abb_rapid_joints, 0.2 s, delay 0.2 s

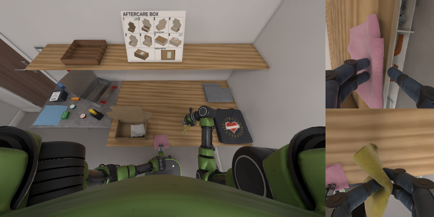R joints 6 -10 118 38 -104 93, 408 -196 238, 9 -7 -99, 0 -100 7, 0, tips 0 -2 140, 12 9 145, -12 9 145. L joints -74 -14 72 -17 -55 83, 282 14 -4, 81 0 -59, -59 0 -81, 26, tips 0 21 146, 12 -23 147, -12 -22 147. Torso joints 828. Base. Head 0 60. Camera 98 0 1017, 50 0 -87, 0 -100 0
T_ROB_R: MoveAbsJ [5.7,-10.1,118.3,37.7,-104.0,93.2], vmax, fine, tool0;
T_ROB_R: g_MoveTo 0.0;
T_ROB_R: Set_thumb [0.0,-2.2,140.2];
T_ROB_R: Set_index [11.5,9.2,144.9];
T_ROB_R: Set_middle [-11.5,9.1,144.9];
T_ROB_L: MoveAbsJ [-73.5,-14.1,72.2,-16.6,-55.3,82.7], vmax, fine, tool0;
T_ROB_L: g_MoveTo 26.3;
T_ROB_L: Set_thumb [0.0,20.8,145.9];
T_ROB_L: Set_index [11.5,-23.0,146.7];
T_ROB_L: Set_middle [-11.5,-22.2,147.2];
Set_torso [827.8];
Set_base [0.0,0.0,0.0];
Set_head [0.1,60.1];

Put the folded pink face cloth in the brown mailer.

T_ROB_R: Set_thumb [0.0,9.8,133.8];
T_ROB_R: Set_index [11.5,-4.7,138.6];
T_ROB_R: Set_middle [-11.5,-4.6,138.5];
T_ROB_L: MoveAbsJ [-75.0,-14.5,72.7,-18.6,-55.7,85.2], vmax, fine, tool0;
T_ROB_L: g_MoveTo 16.2;
T_ROB_L: Set_thumb [0.0,11.7,143.4];
T_ROB_L: Set_index [11.5,-17.9,145.4];
T_ROB_L: Set_middle [-11.5,-14.5,145.4];
Set_base [0.0,0.1,0.0];
Set_head [-0.1,60.1];
